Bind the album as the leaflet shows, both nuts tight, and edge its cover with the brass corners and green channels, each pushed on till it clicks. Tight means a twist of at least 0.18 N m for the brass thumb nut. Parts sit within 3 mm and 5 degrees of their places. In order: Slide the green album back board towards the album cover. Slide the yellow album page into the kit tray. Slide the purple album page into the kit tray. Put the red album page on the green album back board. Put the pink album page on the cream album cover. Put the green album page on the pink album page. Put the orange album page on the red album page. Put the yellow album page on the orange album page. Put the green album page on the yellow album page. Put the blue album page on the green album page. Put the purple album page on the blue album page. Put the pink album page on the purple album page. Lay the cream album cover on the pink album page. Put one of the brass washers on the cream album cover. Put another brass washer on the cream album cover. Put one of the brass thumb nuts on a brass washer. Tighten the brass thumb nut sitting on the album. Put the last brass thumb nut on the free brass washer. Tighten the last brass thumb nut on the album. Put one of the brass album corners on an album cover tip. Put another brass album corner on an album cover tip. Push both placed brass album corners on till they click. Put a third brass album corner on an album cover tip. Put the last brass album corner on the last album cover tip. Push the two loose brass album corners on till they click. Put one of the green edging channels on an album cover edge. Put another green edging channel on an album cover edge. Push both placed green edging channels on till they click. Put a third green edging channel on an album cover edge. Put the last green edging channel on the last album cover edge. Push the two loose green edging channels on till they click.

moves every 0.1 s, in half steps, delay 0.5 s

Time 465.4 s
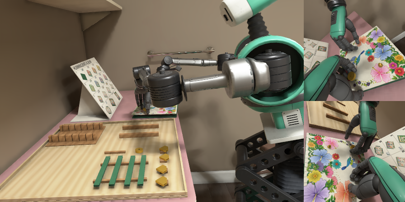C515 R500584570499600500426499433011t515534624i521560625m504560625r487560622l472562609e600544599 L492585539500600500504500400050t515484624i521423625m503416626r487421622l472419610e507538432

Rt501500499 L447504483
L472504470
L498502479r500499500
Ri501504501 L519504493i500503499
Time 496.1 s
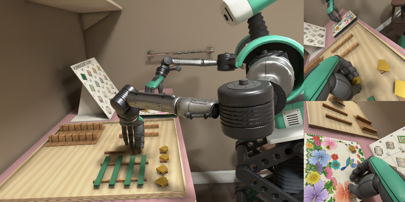C515 R500584570498600500426499433010t515533624i521559626m504560625r487560622l472562609e599544599 L484589442500600500495500400017t515470624i521438625m503438626r488443622l472442609e540534361

L508462553500498500500t501490497m500504499r500501500l500501500
Ri501507501 L514470582e462498526
L517480600498498499500e451498535
L519490607498496499500t501489497i500505499m500505499r500501500
Rt499496502 L521494607500496500500
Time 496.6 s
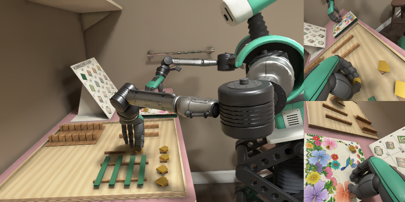C515 R500584570498600500426499433011t515533624i521559626m504560625r487560622l472562609e599544599 L484586443500600500495500400011t516466623i521440625m504440625r488443622l472442609e540533362

L519494607502496501500t501487496i499506498m500505498
L518496608t501485495i499507497m500506497
Rt498494502 L518500608501496498500t501483494i499508497e447500569
Ri500503502 L518502608
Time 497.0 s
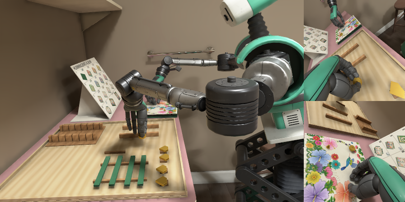C515 R500584570499600500426499433010t515535624i521560625m504560625r487560622l472562609e599544599 L488580460500600499497499400011t516466623i521440625m504440625r488444622l472443609e530533369

Rt498493501 L519502607500496500500t501481493m501506498r500501500l500501500
L519506607i500508497l500502500
Rt499493501i501504501 L519506607500496500500
L518508608e469496591
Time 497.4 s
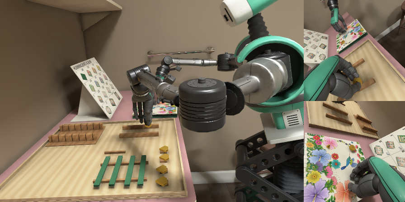C515 R500584570499600500426499433009t515536624i521561625m504560625r487560622l472562609e599544599 L493578483500600500499500400010t516466624i521441624m504441625r488445622l472443609e519535382

L516508608501496503500e477492593
L516510608e483496595
Ri500504501 L519510607500496500500e490500598
L519512607500496500500e498502600
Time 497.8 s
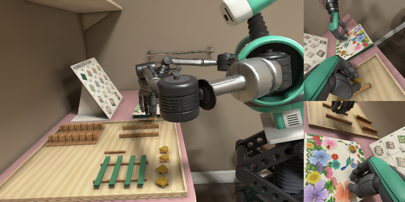C515 R500584570499600500426499433010t515534625i521559626m504560625r487560622l472562609e599544599 L499578505501600499502499400010t515466624i521441624m504441625r488446622l472444609e510535401

L511508585e503500576
L503506543502498501500
hold
hold
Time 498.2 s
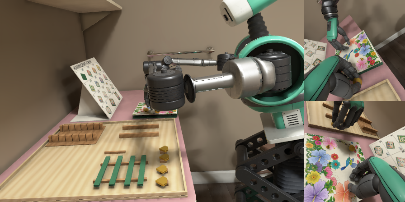C515 R500584570499600500426499433010t515534625i521560626m504560625r487560622l472562609e599544599 L504580527500600499504499400009t515466624i521442624m504441625r488446622l472445609e506534422

hold
hold
hold
L497506503
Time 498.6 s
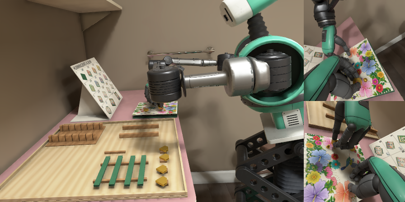C515 R500584570499600500426499433010t515534624i521560626m504560625r487560622l472562609e599544599 L507581541500600500506500400009t515466624i521442624m504441625r488446622l472445609e507534432

hold
hold
hold
Rt499493501 L507504504498500499500
L517506505
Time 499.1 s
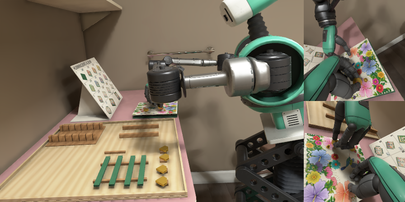C515 R500584570499600500426499433010t515534624i521560625m504560625r487560622l472562609e599544599 L507581541500600500506500400009t515466624i521442624m504441625r488446622l472445609e507535432

L517506505
L511508506
L505508504
Lt504481493i499506498m500507497
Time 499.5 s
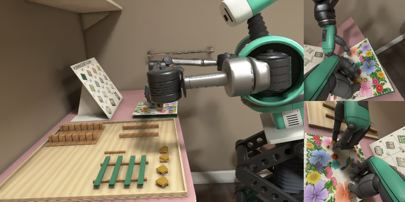C515 R500584570499600500426499433010t515534624i521560625m504560625r487560622l472562609e599544599 L508581541500600500506500400009t515466624i521442624m504441625r488446622l472445609e507535432

Rt499495501 L499508504
L499510504
hold
L498510506
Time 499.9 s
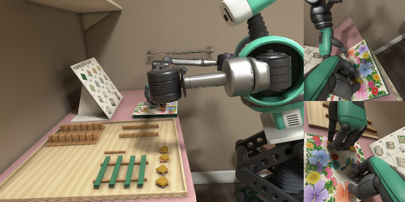C515 R500584570499600500426499433011t515533624i521559625m504560625r487560622l472562609e599544599 L511581541500600500506500400009t514466624i521442624m504441625r488446622l472445609e507535432

Rt499496502 L496512505
L497512503
L497514503
L499516504
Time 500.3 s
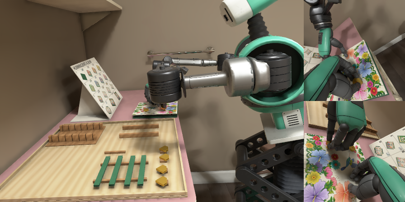C515 R500584570499600500426499433011t515533624i521559625m504560625r487560622l472562609e599544599 L511582541500600500506500400009t515466624i521442624m504442625r488446622l472445609e507535432

Rt499495501
hold
hold
L496512505
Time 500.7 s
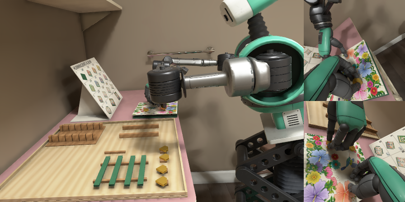C515 R500584570499600500426499433010t515535624i521560626m504560625r487560622l472562609e599544599 L511582541499600500506500400009t515466624i521442624m504442625r488446622l472445609e507535432

L496506505
L499500504
L499496504t504479492i500505499m501505499
hold
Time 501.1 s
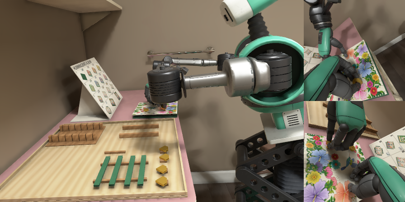C515 R500584570499600500426499433010t515534624i521560625m504560625r487560622l472562609e599544599 L511582541499600500506500400009t515466624i521443624m504442624r488446622l472445609e507535432

Ri500503501 Lt502480493i500508498
Lt501482493m500507497
hold
Rt500495501
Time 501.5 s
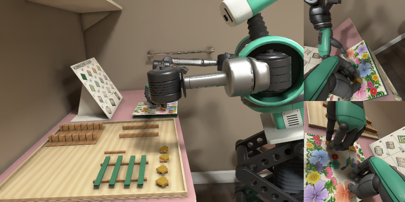C515 R500584570499600500426499433010t515534624i521560625m504560625r487560622l472562609e599544599 L511581541500600499506499400009t516466624i521441625m504442625r488446622l472445609e507535432

L495508503
L495514503
L494514505
L492512504
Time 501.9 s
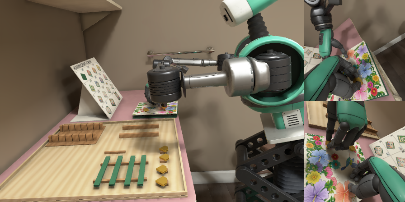C515 R500584570499600500426499433010t515534624i521560625m504560625r487560622l472562609e599544599 L511581541500600500506500400009t517465624i522440625m504441626r488446622l472445609e507535432

L495512503t500481493
L496512501
R503540505 L497512501
hold
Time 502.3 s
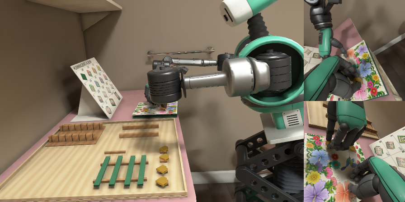C515 R500584570499600500426499433010t515534624i521559625m504560625r487560622l472562609e599544599 L511581541500600500506500400009t517465624i522441625m504441625r488446622l472445609e507535432

L497512503
hold
L496512505
L494512505
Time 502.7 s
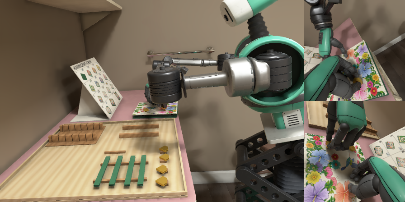C515 R500584570498600500426499433010t515534624i521560625m504560625r487560622l472562609e599544599 L511581541500600500506500400009t516465624i522441625m504442625r488446622l472445609e507535432

Rt500496502
L492512504
L493514502
L496514501
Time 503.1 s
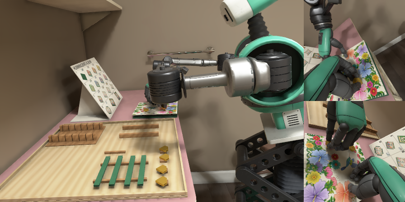C515 R500584570499600500426499433010t515534624i521559625m504560625r487560622l472562609e599544599 L511581541500600500506500400009t516466624i521442625m504442625r488446622l472445609e507535432

hold
Ri501502501
L497514503
hold
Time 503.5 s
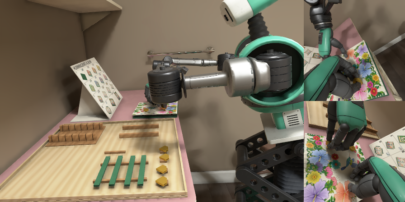C515 R500584570499600500426499433010t515535625i521560626m504560625r487560622l472562609e599544599 L511581541500600500506500400009t516466624i521442625m504442625r488446622l472445609e507535432

Rt500494501 L496514505
Ri500502501 L494514505
L492514504
hold
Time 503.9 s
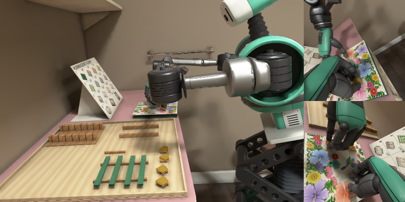C515 R500584570499600500426499433010t515535625i521560626m504560625r487560622l472562609e599544599 L511581541500600500506500400009t516466624i521442625m504442625r488446622l472445609e507535432

L495518503
L495520503
Rt500495501
Ri500503500 L495520503
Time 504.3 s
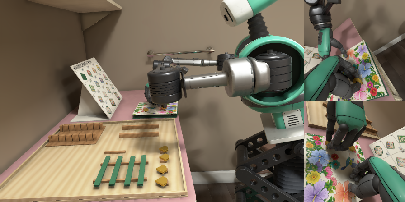C515 R500584570499600500426499433010t515534625i521559626m504560625r487560622l472562609e599544599 L511581541500600500506500400009t516466624i521442625m504442625r488446622l472445609e507535432

hold
Lt501480492i499506498m501504499
L495518503
L495514503
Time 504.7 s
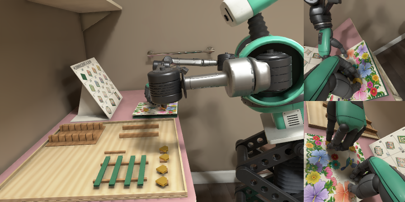C515 R500584570498600500426499433010t515534625i521559626m504560625r487560622l472562609e599544599 L511582541500600500506500400009t516466624i521442625m504442625r488446622l472445609e507535432

L495508503
L495504503
L495500503
L495498503
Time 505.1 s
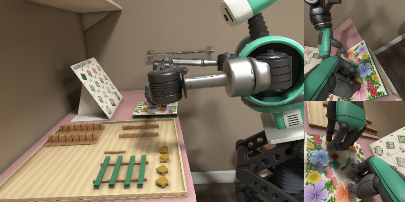C515 R500584570499600500426499433010t515534624i521560625m504560625r487560622l472562609e599544599 L511582541500600500506500400009t515466624i521442625m504442625r488446622l472445609e507535432

Li499508497m500507497
Ri500501501
hold
L494504505
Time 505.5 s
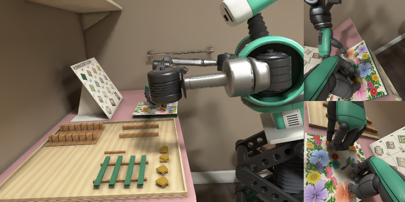C515 R500584570499600500426499433010t515534624i521560625m504560625r487560622l472562609e599544599 L511581541500600499506499400010t515465624i521441625m504440626r488446622l472445609e507535432

L485502508e501494504
L474500511e501494509
L464502514e501498511
L462506513
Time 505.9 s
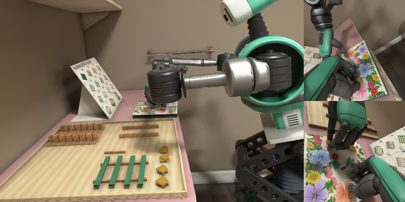C515 R500584570499600500426499433010t515534624i521559625m504560625r487560622l472562609e599544599 L511581541500600500506500400009t515465624i521441625m504441626r488446622l472445609e507535432

L467512513
Rt500496501 L474518511
L486522506
L492520504
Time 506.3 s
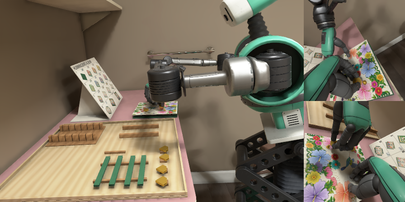C515 R500584570499600500426499433010t515534624i521559625m504560625r487560622l472562609e599544599 L507580543500600499506499400009t515465624i521441625m504441626r488446622l472445609e507534434

L495518503
L497514503
hold
hold
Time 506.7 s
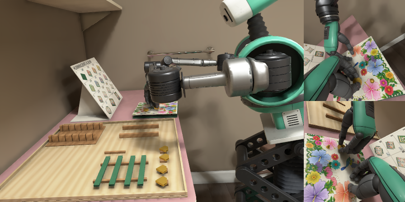C515 R500584570499600500426499433010t515534624i521559625m504560625r487560622l472562609e599544599 L502583544500600499506499400009t515465624i521441625m504441626r488446622l472445609e507536436

Ri501503501 L497504503
Rt500497501
hold
L497504503500500500500
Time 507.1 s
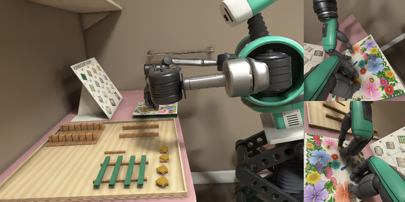C515 R500584570499600500426499433010t515534624i521559625m504560625r487560622l472562609e599544599 L502584544500600500506500400009t515465624i521441625m504441626r488446622l472445609e507537436

R505540504 Lt502483494i500507498m500506498
Ri500503501 Lt501493498i500503499m500502499
Lt500501500i500499500m500499500
Lr500499500l500499500
Ri500502501 Lt500502500i500498500m500498500r500497500l500497500
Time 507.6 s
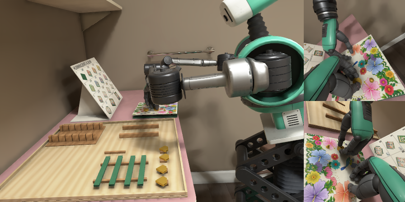C515 R500584570499600500426499433010t516534624i522559625m504560625r487560622l472562609e599544599 L502584544499600500506500400009t515465624i521441625m504441626r488446622l472445609e507537436

Lt500503500i500498500m500497500r500496500l500496500
Rt499497501 Lt500505500i500495500m500495500r500494500l500494500
Lt500512500i500490500m500490500r500489500l500490500
Ri500503501 Lt500513500i500487500m500488499r500484500l500486501
Rt499498501 Lm500491500l500487500
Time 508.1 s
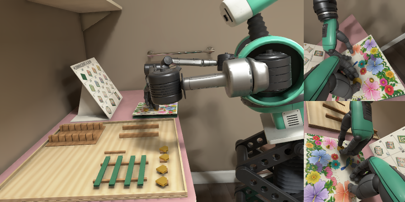C515 R500584570499600500426499433010t515534624i521560625m504560625r487560622l472562609e599544599 L502584544499600500506500400012t515466624i521440625m504440626r488445622l472444609e507537436

Li500495500r500491500l500490500
hold
Lt500500501
hold
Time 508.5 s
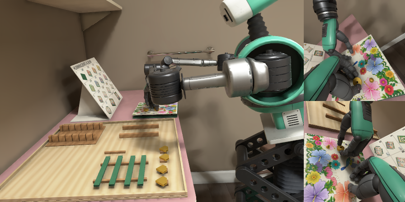C515 R500584570499600500426499433010t515534624i521559625m504560625r487560622l472562609e599544599 L502584544500600500506500400023t515472624i521434625m504434626r488439622l472438609e507537436

hold
L495510503
Ri500502501 L495516503499500497500
L494516505
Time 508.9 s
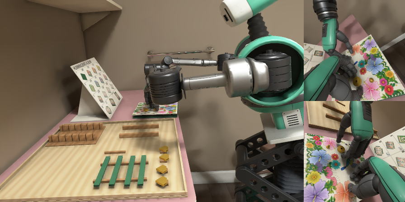C515 R500584570499600500426499433010t515534624i521560625m504560625r487560622l472562609e599544599 L502584544500600500506500400042t515482624i521425625m504425626r488424622l472423609e507537436

L496512505
Rt500497501
hold
hold
Lt500499499m501499500
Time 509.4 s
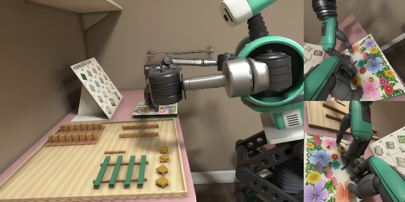C515 R500584570499600500426499433010t515534624i521560626m504560625r487560622l472562609e599544599 L502586544500600499506499400041t515481625i521425625m504425625r488424622l472423609e508538436

hold
L497508503
Lm500498500
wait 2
Lt500496500i500504500m500504500r500505500l500504500
hold
Lr500505500l500504500
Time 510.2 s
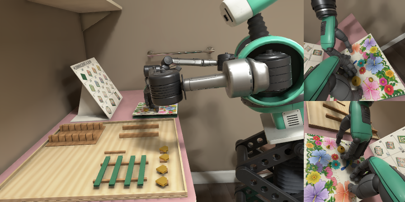C515 R500584570499600500426499433010t515534624i521559626m504560625r487560622l472562609e599544599 L502586544500600500506500400042t515481624i521425625m504424625r488424622l472423609e508538436

Lt500497500i500504500m500504500r500505500l500505500
Ri501503500 Li500504500m500504500r500505500
Lt500497500i500504500m500504500r500505500l501505500
Lt500497500i500504500m500504500r500505500l501506500
Rt500496502 Lt500497500i500505500m500504500r500505500l500506500
Ri500500501 Lt500497500m500504500r500505500l500506500
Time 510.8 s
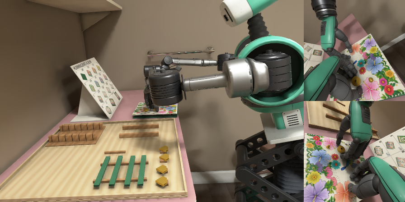C515 R500584570499600500426499433010t515534624i521559626m504560625r487560622l472562609e599544599 L502586544500600500506500400036t515479624i521427625m504428625r488429622l472427609e508538436

Lt500497500i500505500m500504500r500505500l500506500
Rt500494501 Lt500497500i500506500m500504500r500505500l500506500
Rt500494501 Lt500496500m500504500r500505500l500506500
Ri500500501 Lt500501500i500507499m500499500r500505500l500506500
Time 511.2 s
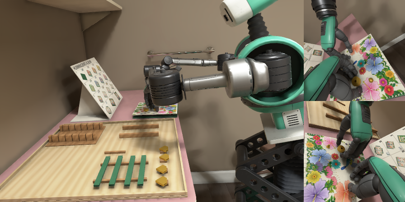C515 R500584570499600500426499433010t515535624i521561625m504560625r487560622l472562609e599544599 L502586545500600500506500400029t515476624i521430625m504434625r488436622l473434610e508538436

Li500507499r500505500
Ri500501500 Li500506500r500505500
Lt500495499i500502499m500502499r500497500l500495500
Lt501487497i500505498m500504499
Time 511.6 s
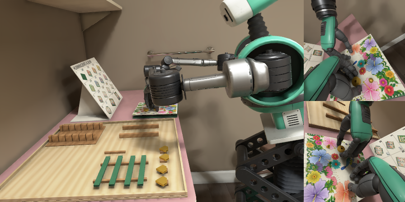C515 R500584570499600500426499433010t515535625i521560626m504560625r487560622l472562609e599544599 L502586545500600500506500400022t515473624i521434626m504438625r488442622l472441610e508538436

Lt502480495i500509496m500506498
Lt502481494i499511496
Lt501482495m500507498l500501500
Rt500494501 Lr500501500
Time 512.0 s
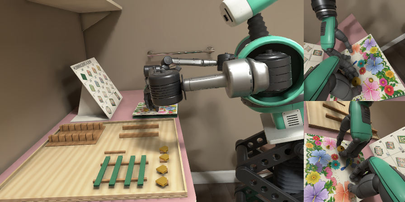C515 R500584570499600500426499433010t515534625i521559626m504560625r487560622l472562609e599544599 L502586544500600500506500400022t515474624i521439626m504436625r488448622l472446610e508538436

Li500511497
L495508503
L495502503
Ri500500501 L497490503
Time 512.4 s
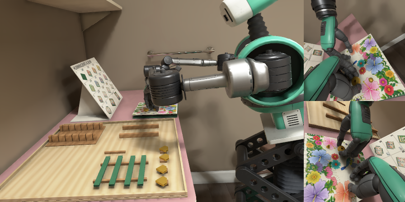C515 R500584570499600500426499433010t515535624i521560625m504560625r487560622l472562609e599544599 L502586544500600500506500400016t516470624i521439625m504437625r488443622l472441610e508538436

L502482501t500486496i499510497
L513482498t500489497i499508497m500506497
Rt500496502 L525490495
Ri500502500 L532496493t501488497
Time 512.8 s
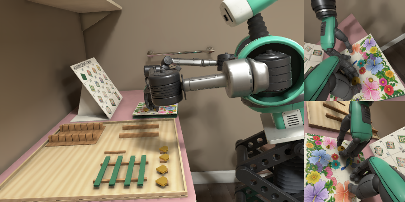C515 R500584570499600500426499433010t515534624i521559625m504560625r487560622l472562609e599544599 L502586544500600500506500400016t516470624i521439625m504438625r488444622l472442610e508538436

Rt500497501 L534502492i499507498m501505498
Rt500496501i500502500 L532508493
L520508496e499496491
L508506500e499494496
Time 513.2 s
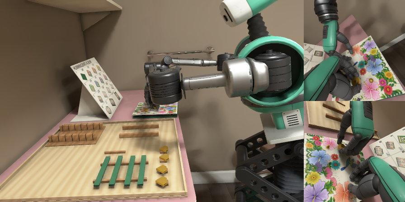C515 R500584570499600500426499433011t515533624i521558625m504560625r487560622l472562609e599544599 L504582543500600499506499400017t515470624i521440625m504438625r488444622l472442610e507536434

hold
L497504503
Rt500495501i500500501
hold
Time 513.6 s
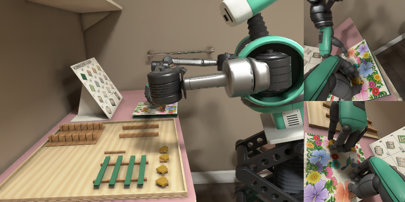C515 R500584570499600500426499433010t515535624i521560625m504560625r487560622l472562609e599544599 L511582541500600500506500400017t515471624i521439625m504438625r488444622l472442610e507536432

L494506505
L492506506
hold
L495504503
L497506501
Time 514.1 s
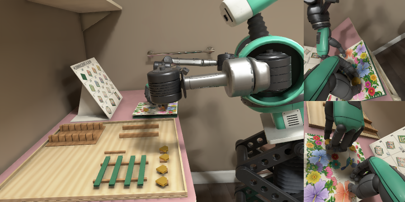C515 R500584570499600500426499433010t515534624i521559625m504560625r487560622l472562609e599544599 L512582541500600499506499400017t515471624i520439625m504438625r488444622l472442610e507535432

Ri501502500
Ri501503500 L499504504500500500500
Rt500497501
Ri500502501 L496504505
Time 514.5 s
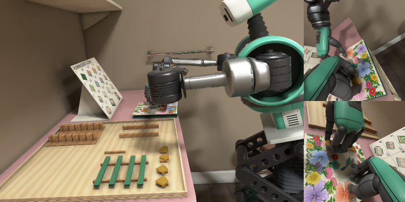C515 R500584570499600500426499433010t515533624i521558625m504560625r487560622l472562609e599544599 L511583541500600499506499400017t515471624i520439625m504438625r488444622l472442610e507536432

hold
Rt500496502 L494504505
L495504503
L496504501
